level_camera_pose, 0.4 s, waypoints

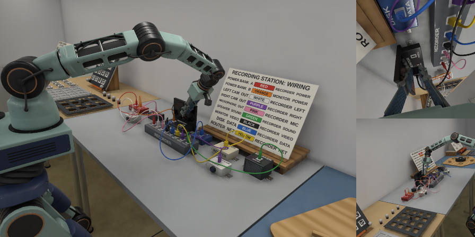R 52 419 1155, -38 81 45, -76 0 -65, 19. Base. Camera 533, 1 37 93, 100 -3 0
R513605539462581545424500435019 B500500500

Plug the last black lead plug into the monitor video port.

R513613538463582544423500436000
